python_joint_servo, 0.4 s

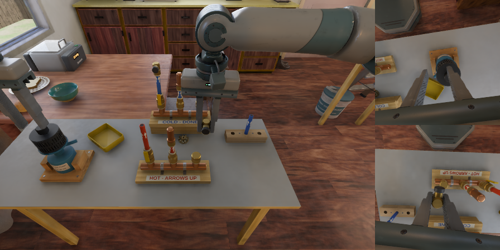R joints 104 24 -90 111 104 -91 93, 519 -52 222, 0 -1 -100, 11 99 -1, 24. L joints 109 68 -90 114 -76 103 -133, 497 410 258, 0 0 -100, 0 100 0, 45. Torso joints 617. Base. Head 0 43. Camera 138 2 587, 73 0 -69, 0 -100 0
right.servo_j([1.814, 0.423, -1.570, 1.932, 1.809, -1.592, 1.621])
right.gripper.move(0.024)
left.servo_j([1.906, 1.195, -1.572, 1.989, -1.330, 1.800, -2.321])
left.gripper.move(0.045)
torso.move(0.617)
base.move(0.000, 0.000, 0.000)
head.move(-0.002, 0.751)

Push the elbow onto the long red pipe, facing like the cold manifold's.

right.servo_j([1.888, 0.159, -1.519, 1.696, 1.894, -1.628, 1.581])
right.gripper.move(0.000)
left.servo_j([1.904, 1.196, -1.572, 1.990, -1.331, 1.798, -2.320])
torso.move(0.618)
